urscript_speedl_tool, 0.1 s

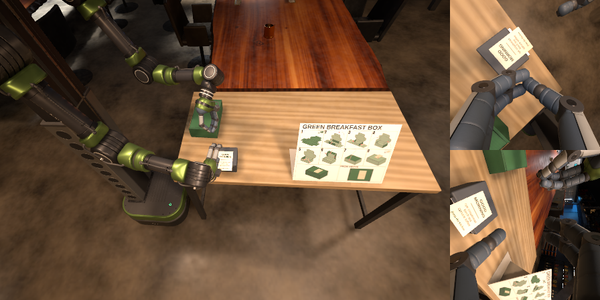R -87 765 507, 23 37 90, 9 -93 36, 52, tips 0 -34 145, 12 34 146, -12 34 146. L -122 761 640, 9 91 -41, -74 -21 -63, 0, tips 0 5 144, 12 -3 146, -12 -5 146. Base. Camera 1817, -6 82 56, 100 7 0

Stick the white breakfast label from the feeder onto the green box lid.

speedl(in_tool([0.000, 0.000, 0.000, 0.00, 0.00, 0.00]), a=5) # right
rq_move(149) # right
set_thumb([0.000, 0.000, 0.000]) # right
set_index([0.000, 0.000, 0.000]) # right
set_middle([0.000, 0.000, 0.000]) # right
speedl(in_tool([0.000, 0.000, 0.000, 0.00, 0.00, 0.00]), a=5) # left
rq_move(255) # left
set_thumb([0.000, 0.000, 0.000]) # left
set_index([0.000, 0.000, 0.000]) # left
set_middle([0.000, 0.000, 0.000]) # left
set_base([0.015, -0.067, 0.00])
